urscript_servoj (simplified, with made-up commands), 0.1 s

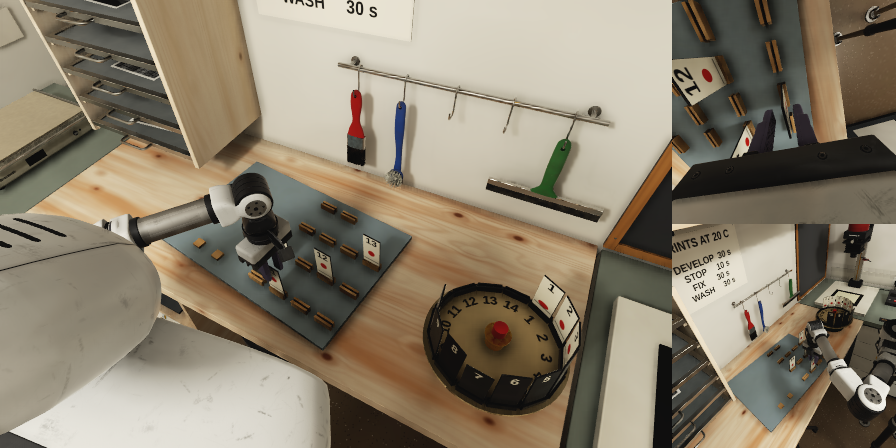R joints -80 97 78 132 77 95 55, 579 79 108, 0 0 -100, -95 31 0, 26. Torso joints 646. Base. Camera 119 -261 844, 63 25 -74, 31 -95 -5
servoj([-1.3925, 1.6853, 1.3589, 2.3002, 1.3434, 1.6527, 0.9593])
rq_move(195)
set_torso([0.646])
set_base([0.000, 0.000, 0.0000])

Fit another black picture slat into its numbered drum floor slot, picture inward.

rq_move(255)
set_base([0.000, 0.000, 0.0001])
